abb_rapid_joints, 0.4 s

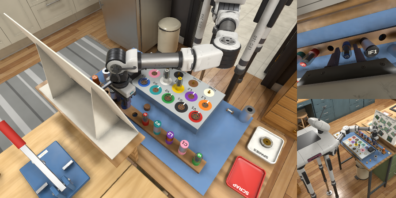R joints -30 97 91 76 83 91 134, 842 -87 924, 0 0 -100, 0 -100 0, 41. Torso joints 614. Base. Camera 1123 299 1572, -45 -39 -80, -66 75 0
MoveAbsJ [-30.2,97.1,90.9,76.3,82.8,90.6,133.9], vmax, fine, tool0;
g_MoveTo 41.4;
Set_torso [613.7];
Set_base [0.0,0.0,0.0];

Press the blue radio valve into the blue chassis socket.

MoveAbsJ [-30.1,97.2,90.9,76.3,82.9,90.7,134.0], vmax, fine, tool0;
g_MoveTo 1.4;
Set_base [-0.1,-0.2,0.0];
